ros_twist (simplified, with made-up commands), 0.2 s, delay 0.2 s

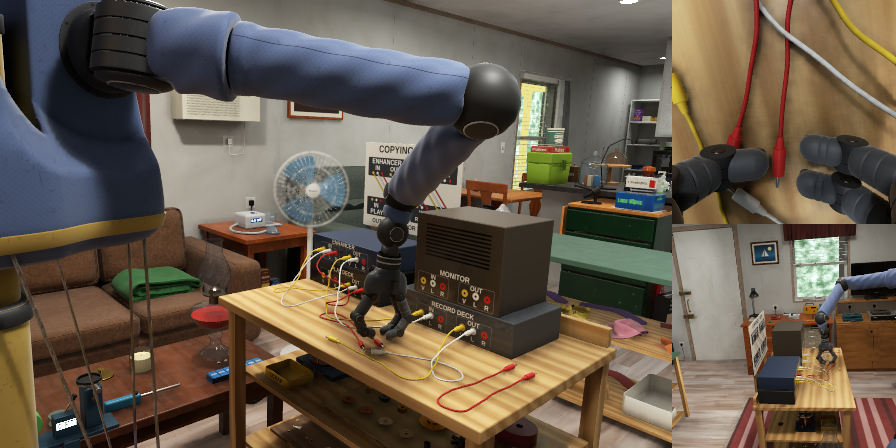R 622 -371 820, -8 5 -100, 89 -45 -9, 22, tips 0 -23 159, 15 21 160, -15 21 160. Base. Camera -413 -1041 1319, 77 61 -18, 62 -78 3

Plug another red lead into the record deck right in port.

twist: {linear: {x: 0.000, y: -0.001, z: -0.026}, angular: {x: 0.00, y: 0.00, z: 0.00}}
gripper: {position: 0.022}
thumb: {thumb_x: 0.000, thumb_y: 0.000, thumb_z: 0.000}
index: {index_x: 0.000, index_y: 0.000, index_z: 0.000}
middle: {middle_x: 0.000, middle_y: 0.000, middle_z: 0.000}
cmd_vel: {linear: {x: 0.000, y: 0.000}, angular: {z: 0.00}}
